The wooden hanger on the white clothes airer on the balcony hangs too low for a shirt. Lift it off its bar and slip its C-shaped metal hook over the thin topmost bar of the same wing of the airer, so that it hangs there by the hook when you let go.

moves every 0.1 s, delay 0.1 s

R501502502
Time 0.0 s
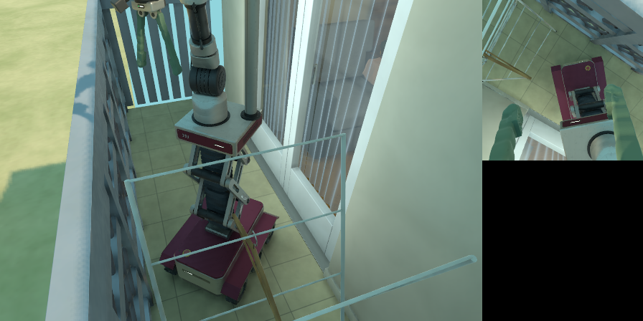C540 R447587441500600501409500542096e462542527

R502503501
R504506501499499500500
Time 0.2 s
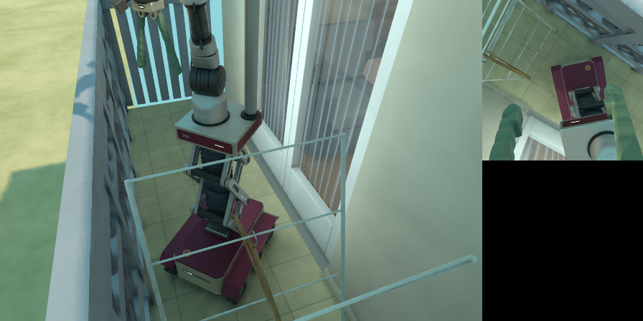C540 R447588440500600501409500542096e462542527

R507512500498497500500
R510519498498496500495
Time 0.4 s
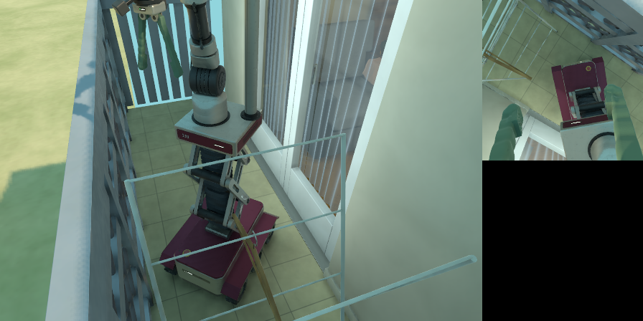C540 R448590440500600499408500540096e462542528

R513527496497495500500
R516534494496494501500
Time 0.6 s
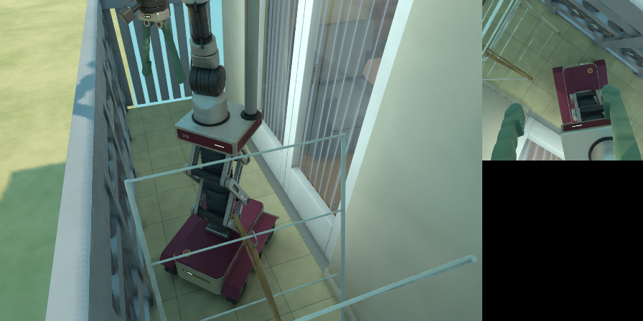C540 R451596439500600498407501537091e463541529

R519539494495492501500
R521543493495491500494
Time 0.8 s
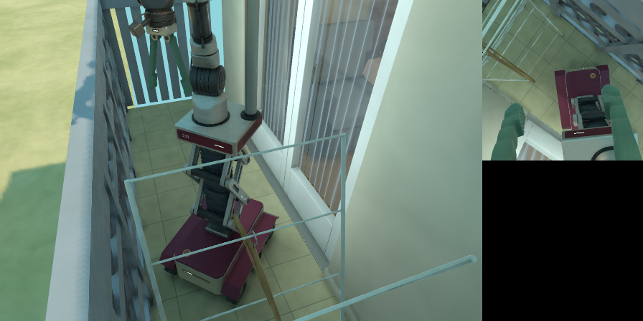C540 R454604437499600495405501531091e464541531

R522547492494491500500
R522547491494491500497
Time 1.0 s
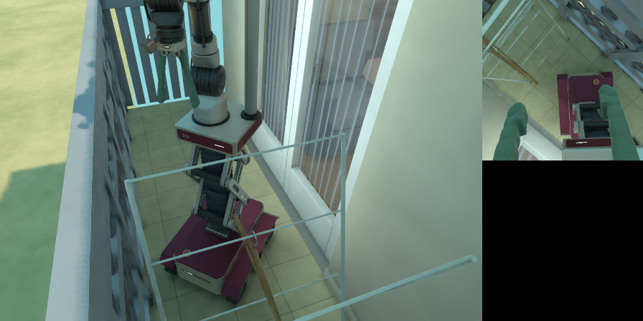C540 R459615435500600491403502525085e465541532

R522546492494491500500
R523547492494491500497
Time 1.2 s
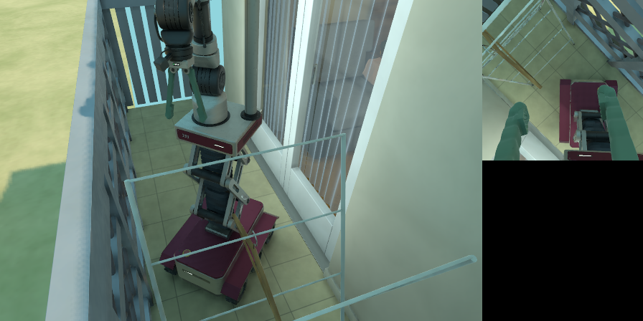C540 R464625433501599487402503518082e465541531

R523547491494491500500
R522546491495491500497
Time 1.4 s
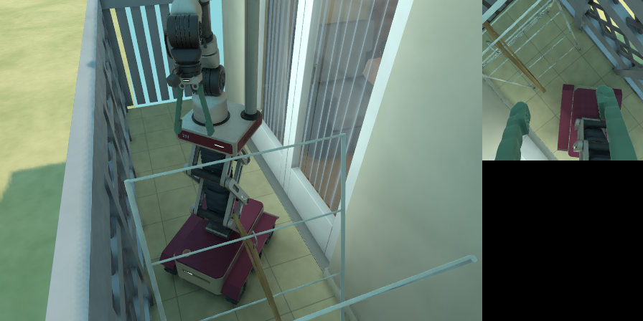C540 R469635431502598483401504511079e465542529

R522546492495491500500
R522546492494491500497
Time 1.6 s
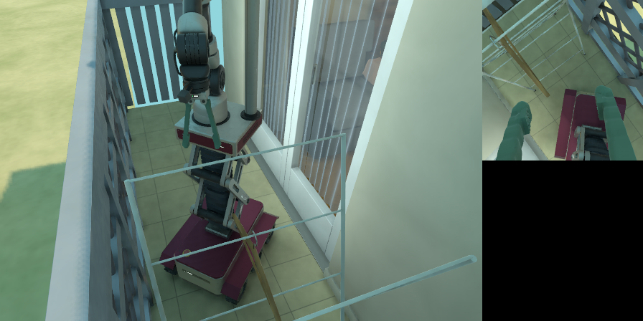C540 R473645429503598480400504504076e465542524

R523547492494491500500
R523547492494491500497
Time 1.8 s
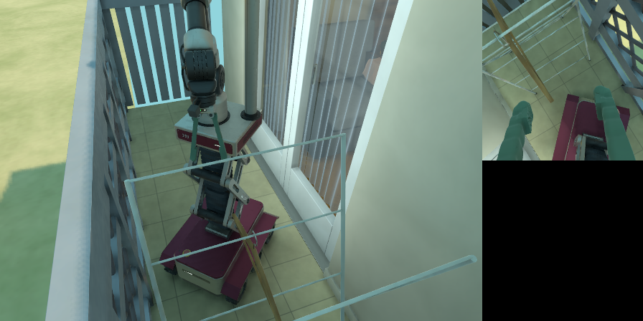C540 R478656427504597476400504497073e465544519

R522547492494491500500
R522548492494491500497
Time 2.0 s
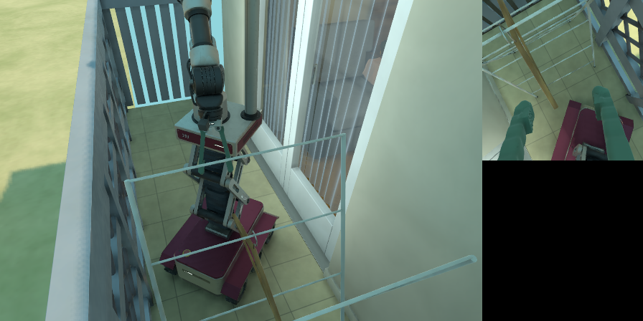C540 R483666425506596472401503489070e466546512

R523547492494491500500
R523547492494491500500
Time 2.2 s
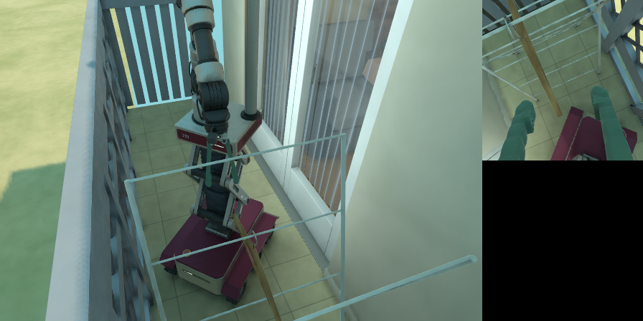C540 R487676423508595469402503482067e468549505

R522545492495491500500
R520541493495492501496
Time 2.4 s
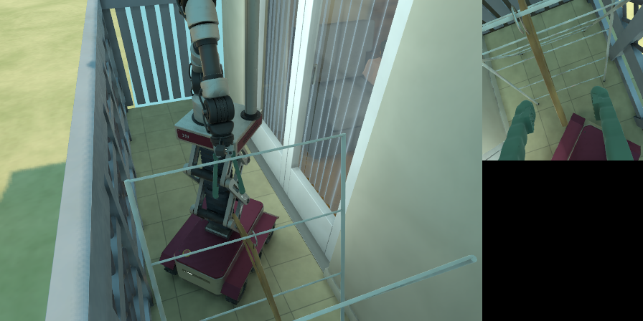C540 R492686421511594466403502476067e471554497

R518536494495494501500
R515529496496495500500
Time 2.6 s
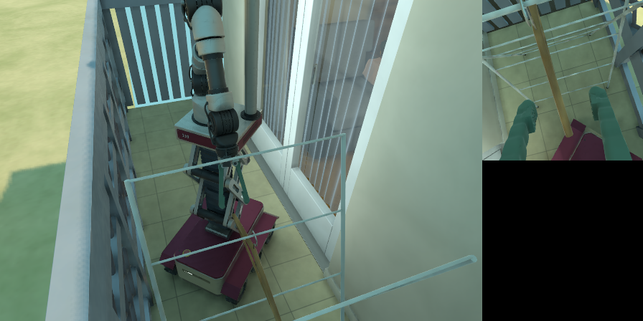C540 R496694419512592464404501471063e477558490

R510521498497496500500
R506513500
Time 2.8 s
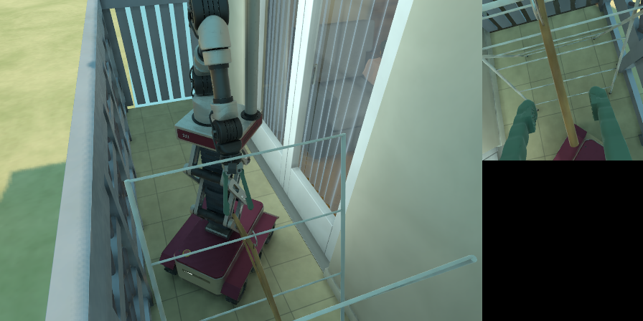C540 R498699418513592462405501468063e480561487

R505507501499499500500
hold
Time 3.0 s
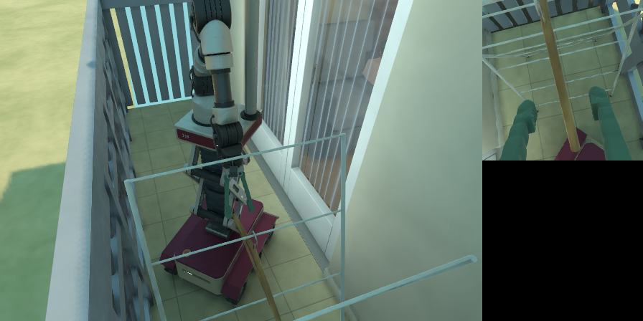C540 R499700418514591462406500467063e481562486

hold
R500501502
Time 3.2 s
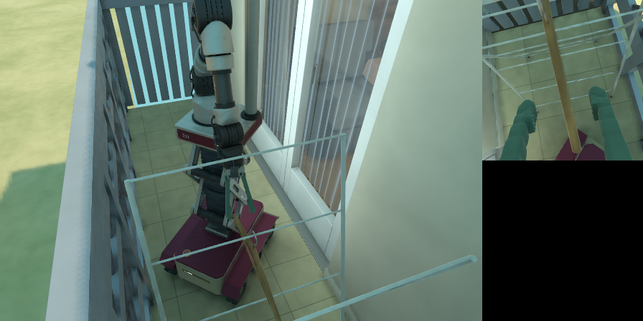C540 R499700418514591462406500467063e481562486

hold
R502502502
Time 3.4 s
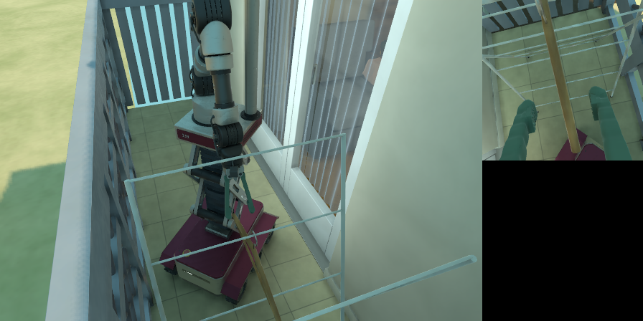C540 R499700418514591462406500467063e481562486

R502503503
R502503504
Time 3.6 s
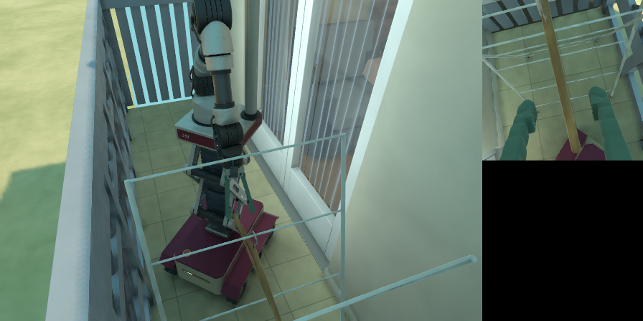C540 R499701418514591462406500467063e481562485

hold
R502501502
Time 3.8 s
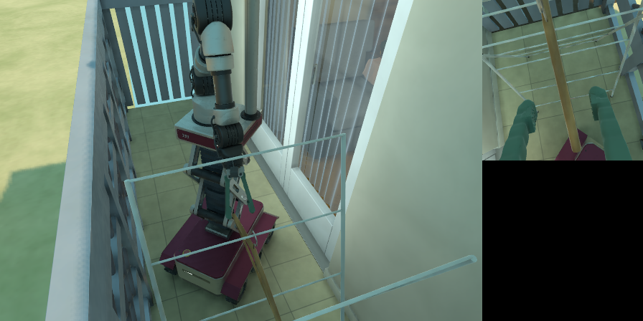C540 R499701419514591462406500467063e481562485

hold
R502501502500499501497
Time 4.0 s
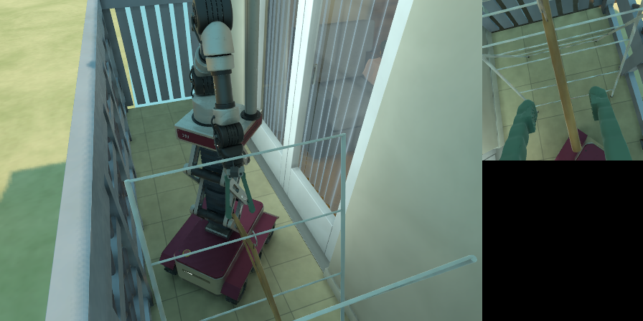C540 R499701418514591462406500467063e481562485

R502504501
R503508499500500500494
